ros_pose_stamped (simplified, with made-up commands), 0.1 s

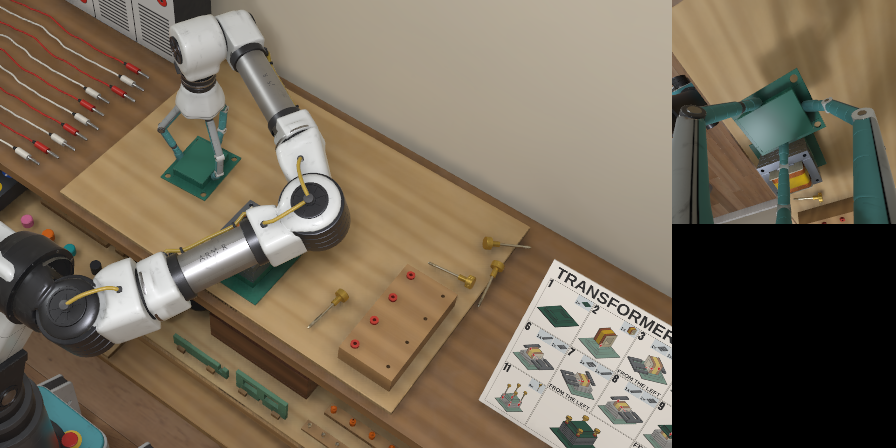R 527 -72 929, 0 0 -100, 59 -81 0, 66, tips 0 -41 199, 29 18 199, -37 21 199. Base. Camera -334 -905 2343, 51 31 -80, 59 -80 6
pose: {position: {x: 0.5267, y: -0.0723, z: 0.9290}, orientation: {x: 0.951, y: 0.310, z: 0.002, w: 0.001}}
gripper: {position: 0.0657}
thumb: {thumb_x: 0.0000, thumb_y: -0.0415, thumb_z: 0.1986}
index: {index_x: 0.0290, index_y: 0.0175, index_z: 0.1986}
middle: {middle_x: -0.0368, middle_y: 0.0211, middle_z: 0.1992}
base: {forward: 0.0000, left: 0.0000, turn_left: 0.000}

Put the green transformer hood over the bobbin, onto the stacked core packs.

pose: {position: {x: 0.5091, y: -0.1381, z: 0.9338}, orientation: {x: 0.957, y: 0.289, z: -0.003, w: 0.000}}
gripper: {position: 0.0505}
thumb: {thumb_x: -0.0010, thumb_y: -0.0182, thumb_z: 0.1944}
index: {index_x: 0.0160, index_y: 0.0085, index_z: 0.1956}
middle: {middle_x: -0.0098, middle_y: -0.0049, middle_z: 0.1902}
base: {forward: -0.0001, left: 0.0000, turn_left: 0.000}
